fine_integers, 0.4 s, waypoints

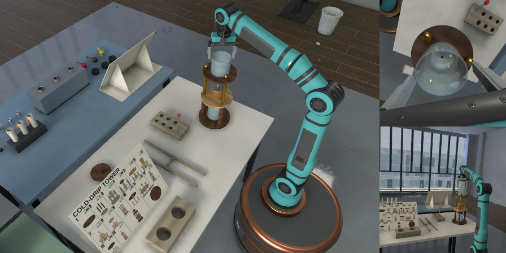R 614 -73 453, 1 -1 -100, 78 63 0, 110. Base. Camera 39 1045 1340, 37 -55 -75, -82 -58 2
61405,-7302,45251,13498,28261,-112,10974,0,0,0

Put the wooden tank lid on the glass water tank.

63622,1435,47560,10291,29228,-205,4231,11,-3,2
